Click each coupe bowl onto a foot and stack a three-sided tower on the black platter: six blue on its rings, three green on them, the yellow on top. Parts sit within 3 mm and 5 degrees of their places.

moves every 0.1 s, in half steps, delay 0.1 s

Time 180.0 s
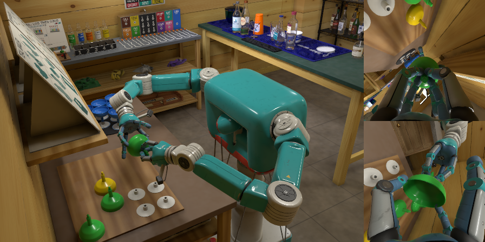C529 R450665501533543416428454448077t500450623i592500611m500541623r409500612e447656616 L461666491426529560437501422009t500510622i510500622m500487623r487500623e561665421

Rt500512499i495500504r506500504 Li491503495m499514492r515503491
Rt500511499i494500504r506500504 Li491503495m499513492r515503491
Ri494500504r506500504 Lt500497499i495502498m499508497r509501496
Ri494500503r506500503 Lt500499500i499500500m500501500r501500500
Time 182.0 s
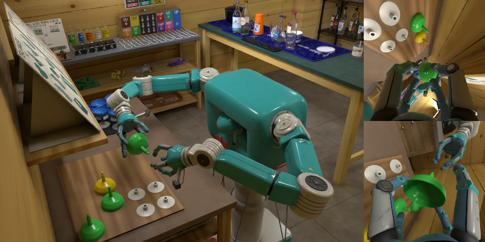C529 R449666504538544419435450443076t500451623i576500622m500540623r424500621e447658616 L475664472426549546440483422035t500524623i524500624m500476623r475500623e578655417

R530508469501450532500e511490422 L534494429431502488500
R535512467501444538500e516474411 L519496435430506490500
R537512465501444544500e523468409 L496502444430512490500
R540512464504446549500 L470508454431518492500
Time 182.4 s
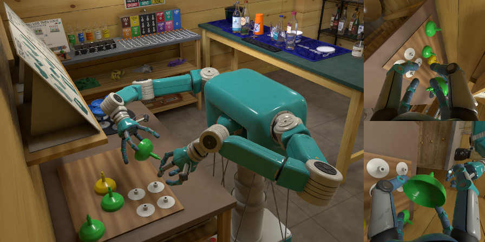C529 R456669497554557438476440424076t500451623i576500622m500540623r424500621e449656600 L481665456432572515435451442035t500524623i524500624m500476623r475500623e582644417

R540512464505452554500 L449510460433524493500
R542510464504458557500 L435512466435530493500
R541510466503462559500 L426514470439534494500
R541512466503468561500 L426514468441538495500e440502518
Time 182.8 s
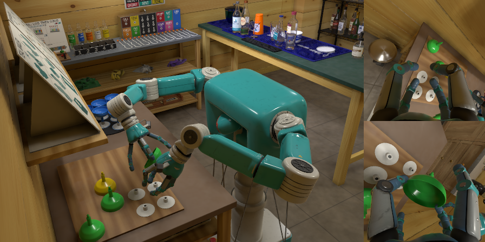C529 R464672490544580459529444422076t500451623i576500622m500540623r424500621e456647582 L468668447436576491425435486035t500524623i524500624m500476623r475500623e568644420

R543514467502472565500 L426514468445542496500e449500518
R540514470499476566500 L430514469449542495500
R535520475499480566500 L438512471456540495500
R528528483498484564500e527462479 L452508478466532496500
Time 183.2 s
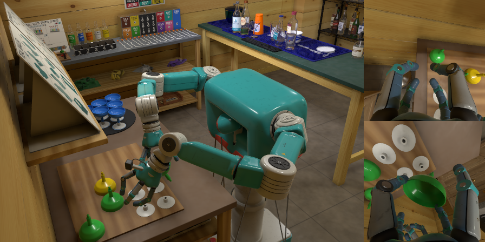C529 R472677483507594466566470432076t500451623i576500622m500540623r424500621e463638573 L452672439434573480426443535035t500524623i524500624m500476623r475500623e555644424

R519530491496488557500 L469504486478522498500
R511526499495492544500 L485500495490510499500
R506518502496496528500 L496498499
R504510501498498514500 L500498500500502500500
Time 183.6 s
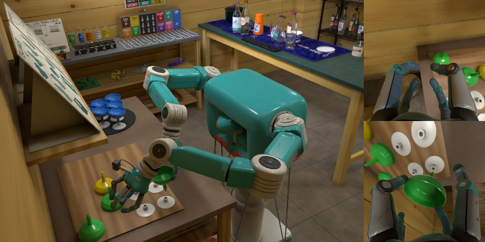C529 R474683481474589464578498438076t500451623i576500622m500540623r424500621e468632569 L445673436433571479431450553035t500524623i524500624m500476623r475500623e550645426

R502502501500500506500
hold
hold
hold
R504504499
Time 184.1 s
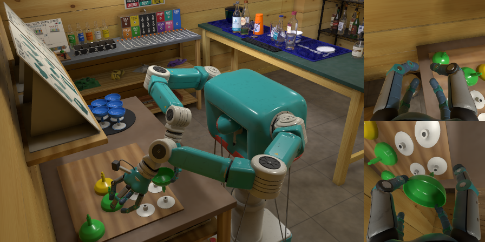C529 R474684481470588464578501438076t500451623i576500622m500540623r424500621e469631569 L445673436432571480432450553035t500524623i524500624m500476623r475500623e550645426

R505514497
R506520495
R506522495
R505522497
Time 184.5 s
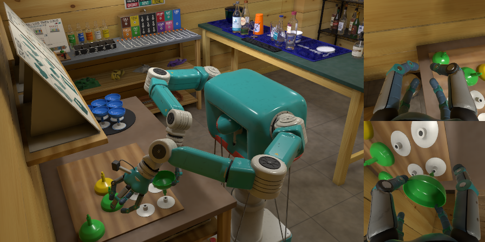C529 R474688480470588464578501438076t500451623i576500622m500540623r424500621e469633568 L445673436433571480432450553035t500524623i524500624m500476623r475500623e550645426

R504518499
R504512501
R501504502
hold
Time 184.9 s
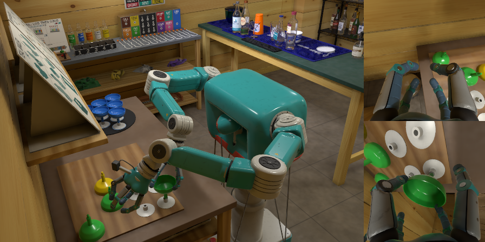C529 R475692480470588464578501438076t500451623i576500622m500540623r424500621e469635567 L445673436433571480432450553035t500524623i524500624m500476623r475500623e550645426

R500498500
R502498501
hold
Rt500508500m500489499
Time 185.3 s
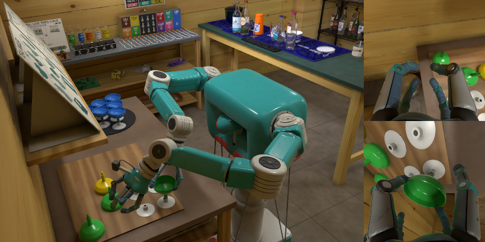C529 R475692480470588464578501438076t500451623i576500622m500540623r424500621e469636567 L445673436433571480432450553035t500524623i524500624m500476623r475500623e550645426

R500498500t500503500m500496500
R500502500t500499500m500501500
Rt500498500m500502500
R501498502t500497500m500503499
R499494504t500496501m500503500
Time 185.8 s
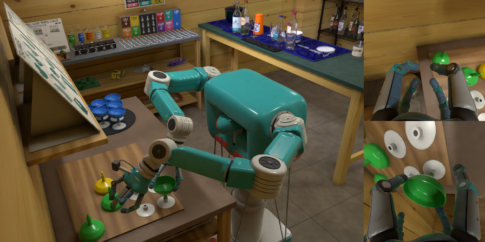C529 R474693479470588464578501438081t500449623i576500622m500543623r424500621e469636567 L445673436433571480432450553035t500524623i524500624m500476623r475500623e550645426

R494490505t500491500i510500495m500514500r491500495
R494480507t500493500i512500494m500512500r488500494
R491470508t500497500i514500492m500509500r485500491
R478478518t500501500i511500492
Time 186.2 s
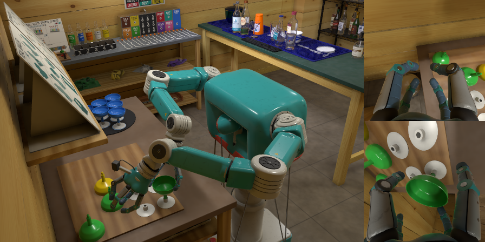C529 R473691480470588464578501438099t500441624i583500618m500553623r418500618e468635568 L445673436433571480432450553035t500524623i524500624m500476623r475500623e550645426

R464494531t500503500i508500494r492500494e476492532
R458518536i503500497r494500496e471506535
R461536532i503500497r496500497e472518531
R475542522i503500497r498500498e483520516
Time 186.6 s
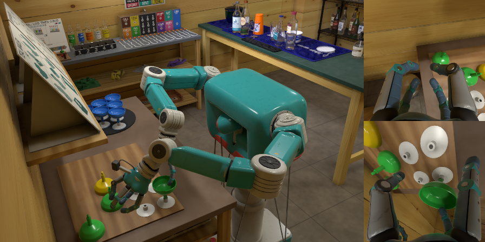C529 R466690486470588464578501438100t500443624i593500612m500556623r406500610e464634574 L445673436432571480432450553035t500524623i524500624m500476623r475500623e550645426

R486540512r499500499e489520509
R493542508i502500498
R494542507
R496538507
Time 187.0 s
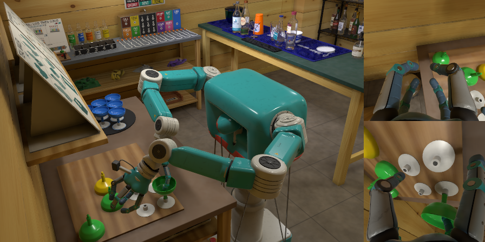C529 R462699489470588463578500438101t500443624i595500609m500557623r404500609e460638577 L445673436432571480432450553035t500524623i524500624m500476623r475500623e550645426

R501534504
Rm500495503
Rm500494503
R504522501m500493504
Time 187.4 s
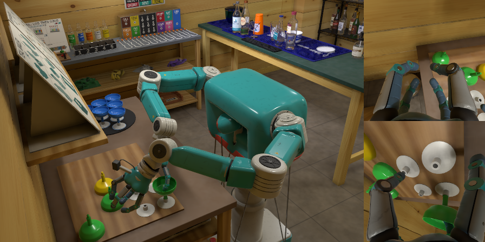C529 R461700490472587460578496438104t500443624i596500608m500561621r404500608e459640579 L445673437432571480432450553035t500524623i524500624m500476623r475500623e550645426

R509492497
R517458491m500492504
R529438479
R537438473m500499500
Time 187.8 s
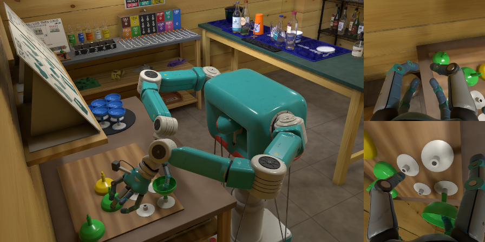C529 R463697489471588463578499438099t500443624i596500608m500556624r404500608e460638577 L445673436433571480432450553035t500524623i524500624m500476623r475500623e550645426

R545464468m500502499
R546488466m500503498
R532510476
R517522491t500504499m500498499e514504481
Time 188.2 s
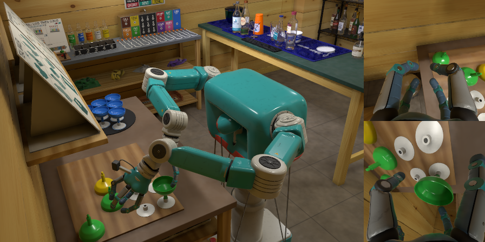C529 R472689482470588464578501438098t500443624i596500608m500555624r404500608e467634569 L445673436432571480432450553035t500524623i524500624m500476623r475500623e550645426

R507520498500504500500t500513500m500489500e507504492
R504510499500506500500t500512500m500488500
Rm500488500
R499500502500502500500t500497500m500496500
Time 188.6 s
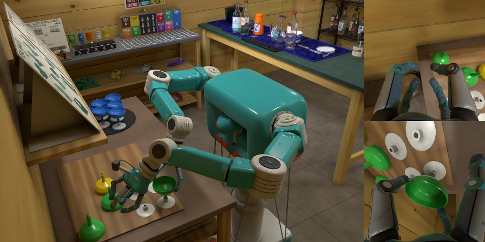C529 R474693480469588465577501436081t500453624i596500608m500548623r404500608e469635567 L445673436432571480432450553035t500524623i524500624m500476623r475500623e550645426

Ri499500501m500495500r501500501
R499498502t500502499i498500502m500490499r505500504
R502488501t500506499i495500504m500487498
R501478502i495500504r505500504
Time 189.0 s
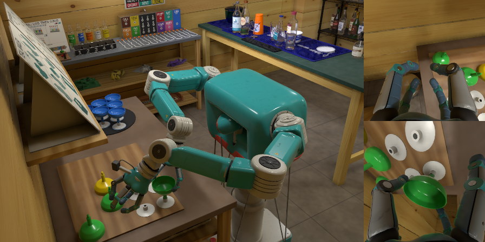C529 R474693480469588465576501435080t500451623i595500609m500544623r405500610e469635567 L445673436432571480432450553035t500524623i524500624m500476623r475500623e550645426

R495464509500502500500t500512499i495500504m500485498r505500504
R487454521500504500500i495500504r505500504
R474452545500508500500t500512499i494500504r506500504
R461458570499512502500i494500504m500485498r506500504
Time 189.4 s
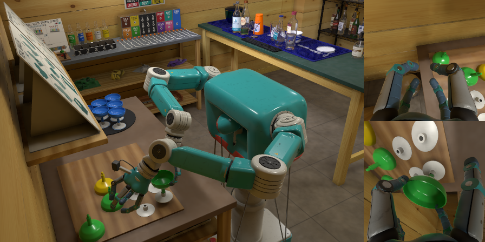C529 R472687482468588465575501434076t500452623i590500614m500542623r411500614e468632569 L445673436432571480432450553035t500524623i524500624m500476623r475500623e550645426

R447466593500516500500i494500504r506500504e457470583
R437474606500520500500i494500503r506500503e458472594
R433478612500522500500i494500503r505500503e462478601
R435480614500522500500i494500503r504500502e469484605
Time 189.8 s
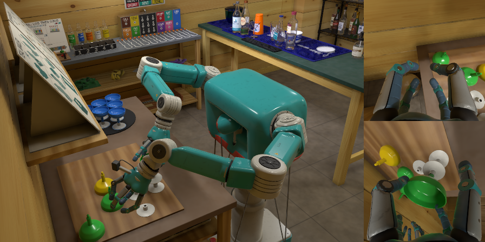C529 R461679502464588469567501426076t500453623i583500618m500542623r418500619e459625587 L445673436432571480432450553035t500524623i524500624m500476623r475500623e550645426

R435478614502522501500r504500502e477488606
R433478614502520501500i496500502r503500501e485490608
R433476612500520500500
R433478612501522498500
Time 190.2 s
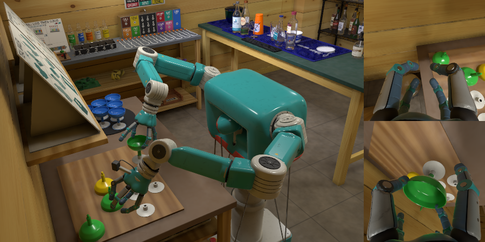C529 R444675531459588476552501415076t500453623i576500621m500542623r424500621e454622617 L445673436432571480432450553035t500524623i524500624m500476623r475500623e550645426

R433478612502522499500
R433478614502520501500
R433478614499520502500e523500597
R433478614500522500500e528500590
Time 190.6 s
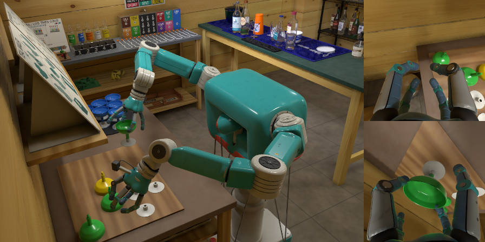C529 R432671553457588482540501408076t500453623i575500622m500542623r424500621e455623634 L445673436433571480432450553035t500524623i524500624m500476623r475500623e550645426

R435476612502522501500e529504579
R433476612502522501500e531506572
R433478612500522500500e531508564 L501498502
R433478612500522500500 L499498504
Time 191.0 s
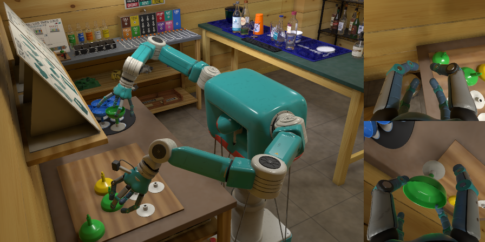C529 R417667579454588489524501403076t500453623i575500622m500542623r424500621e462624653 L445673436432571480432450553035t500524623i524500624m500476623r475500623e550645426

R433478614500520500500 L486502511
R433478612500520500500 L472510519
R432482611502522501500 L453518532499498502500
R433488612502522501500 L438524540
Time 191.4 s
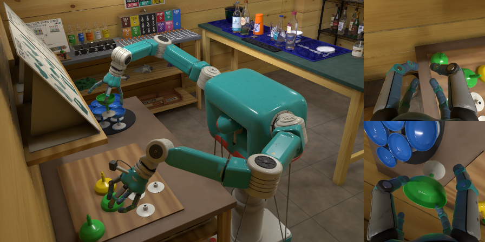C529 R402663604454589496508500400076t500453623i575500622m500542623r424500621e468626664 L442675439433571480432450553035t500524623i524500624m500476623r475500623e547646428

R433494612499520502500 L431530542
R438498605499520502500e506502508 L433532543
R452500584500516500500 L444532533
R466502559500512500500 L458528521
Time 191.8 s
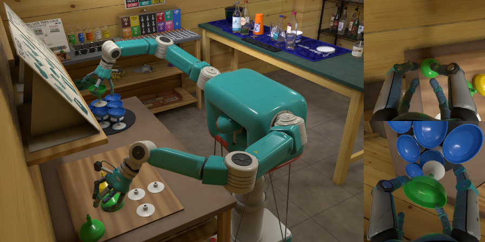C529 R388662629454589503492500400076t500453623i575500622m500542623r424500621e470628667 L427682448432571479431450553035t500524623i524500624m500476623r475500623e533650438

R482506534 L477520508
R494502513501502502500 L491510502
hold
L502498501
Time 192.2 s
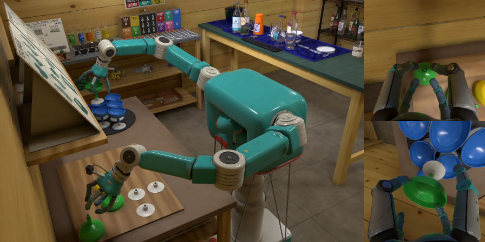C529 R383663637454589506487500401076t500453623i575500622m500542623r424500621e470628667 L421687450432571479431450553035t500524623i524500624m500476623r475500623e528653444

R502498501 L502498501500498500500
hold
hold
R497504503 L499504502
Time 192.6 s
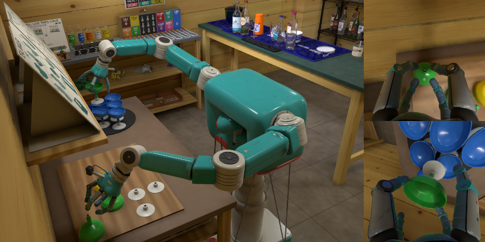C529 R383663637454588506487500401076t500453623i575500622m500542623r424500621e470628667 L421687450432571479431450552035t500524623i524500624m500476623r475500623e527653444

R490512505 L498514501
R484522506498500499500 L494528498
R482524505 L490536497
R486524506 L488538497
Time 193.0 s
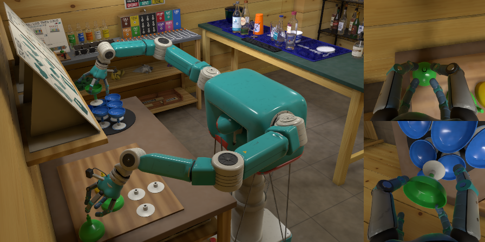C529 R380667638454589506487500401076t500453623i575500622m500542623r424500621e469629666 L420691450432571479431450552035t500524623i524500624m500476623r475500623e527655445

R488520505 L488536497
R495512503 L488532497
R500506500 L489526495t500496500i495500499m500504500r504500500
L494516498i494500499m500505500r505500500
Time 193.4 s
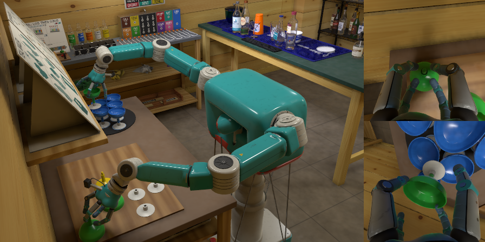C529 R377672639454589506487500401076t500453623i575500622m500542623r424500621e467631665 L417699449432571479431450552035t500524623i524500624m500476623r475500623e525660448

L498506499t500496500i494500500m500505500r505500500
Lt500496500i495500500m500505500r505500500
Rt500508500m500489498r501500500 Lt500496500i495500500m500505500r505500500
Rt500503500m500496500r501500500 Lt500496500i495500500m500505500r505500500
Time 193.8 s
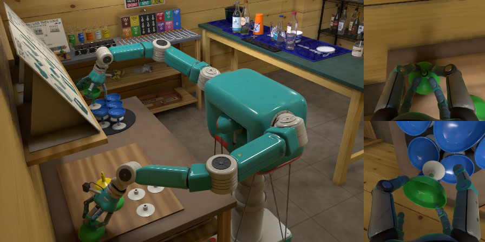C529 R377672639454588506487500401076t500453623i575500622m500542623r424500621e467631665 L415702449432571479431450552025t500520623i518500623m500481623r480500623e524661449

Rt500499500m500501500r499500500 Lt500496500i495500500m500505500r505500500
Rt500498500m500502500r499500500 Lt500496500i499500500m500505500r505500500
Rt500497500m500503500 Lt500495500m500505500r506500500
Rt500496501m500504500 Lt500499500i496500499m500503499r503500499
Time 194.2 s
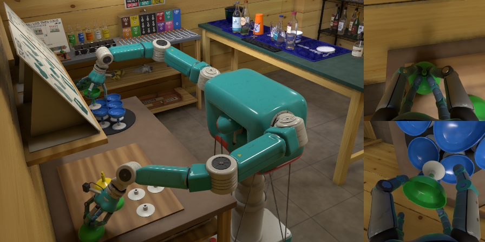C529 R377672639454588506487500401080t500450623i575500622m500544623r423500621e467631665 L415702449432571479431450552016t500515623i515500624m500486624r486500624e524661449

Rt500491501i510500495m500513500r491500495 Lt500496498i490500496m500508496r508500496
Rt500492500i512500494r487500492 Lt500492495i486500493m500512493r512500493
Rt500496499i514500491r486500492 Lr512500493
Rt500501499i511500492m500503500r488500492 Li487500493
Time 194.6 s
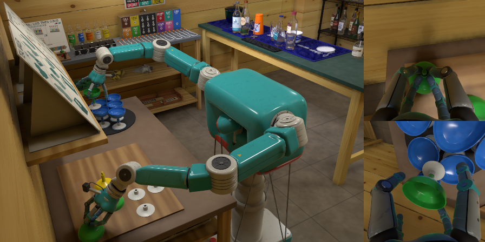C529 R377672639454589506487500401098t500442624i583500618m500554623r417500618e467631665 L415702449432571479431450552014t500514623i514500624m500486624r486500624e524661449

Ri509500493r492500494 Li486500493m500514493r514500493
Lt500492496m500514492r514500492
Ri504500497r498500498
hold
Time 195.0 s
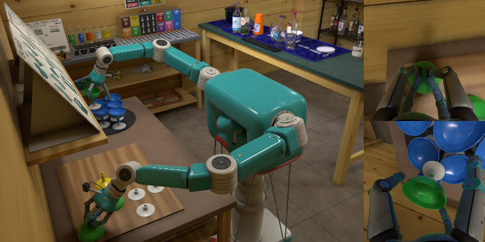C529 R377672639454588506487500401100t500443623i594500610m500557623r405500610e467631665 L416702449433571479431450552014t500514623i513500623m500486624r486500624e524661449

Rr498500498
hold
R502492501r497500497 L502488501
R504482501 L505474504
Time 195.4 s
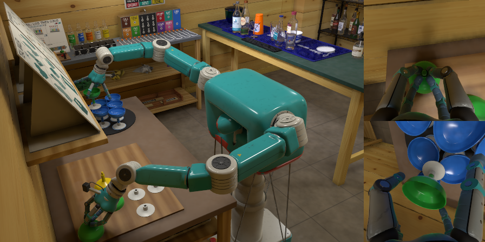C529 R377672639454588506487500401100t500443623i596500608m500557623r406500610e467631665 L416702449433571479431450552013t500514623i513500623m500487623r486500623e524661449

R511464499 L516456509
R521448494498502499500 L529444515502500501500i486500492m500510495r510500495
R539442474495508496500 L543442525511502497500
R552446451492512493500 L552448534523504492500
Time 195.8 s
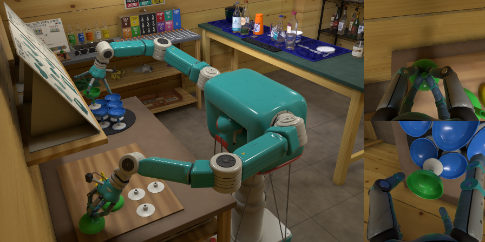C529 R381664638454589505485498401100t500443623i596500608m500557623r406500610e468630666 L420693452433571480431449551011t500513622i512500623m500489622r489500622e526657446

R558462425484518489500e500480487 L553456539539504489500
R562480404479526485500e492478477 L550466542553504484500
R564492392476528482500 L546470541564502481500
R563498385472526481500 L542470540568498483500
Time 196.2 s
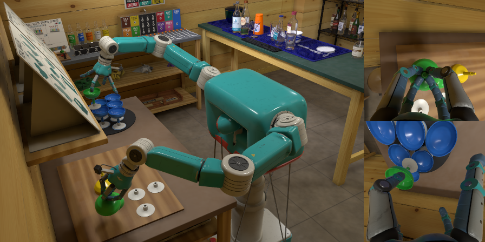C529 R393657619463593500469488406100t500443623i596500608m500557623r406500610e468625663 L432685461440580507427442535011t500513622i512500623m500489622r489500622e532653439

R564502383471526479500 L542470542570494483500
R565502386471524477500 L542470542569490485500i487501493m501509495r510501495
R565502386469520476500 L542472542569484487500
R563500385467518478500e486496471 L542474542567478486500t500492495i487501493m501509495r510501495
